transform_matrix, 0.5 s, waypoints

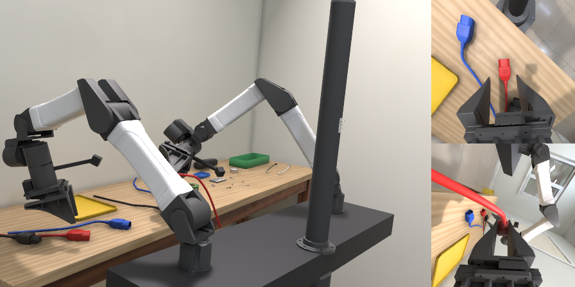R 378 48 146, -25 94 -25, -32 17 93, 21. L 456 317 62, -15 -21 -97, -79 61 -1, 54. Camera -497 936 439, 63 -76 -15, -76 -64 7
right matrix: -0.914 -0.323 -0.247 0.378 -0.311 0.166 0.936 0.048 -0.261 0.932 -0.252 0.146; gripper: 0.021
left matrix: -0.590 -0.792 -0.154 0.456 -0.764 0.610 -0.210 0.317 0.260 -0.006 -0.966 0.062; gripper: 0.054

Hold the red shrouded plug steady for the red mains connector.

right matrix: -0.914 -0.323 -0.247 0.378 -0.312 0.166 0.936 0.048 -0.261 0.932 -0.252 0.146; gripper: 0.011
left matrix: -0.588 -0.792 -0.163 0.449 -0.764 0.610 -0.210 0.311 0.266 0.002 -0.964 0.016
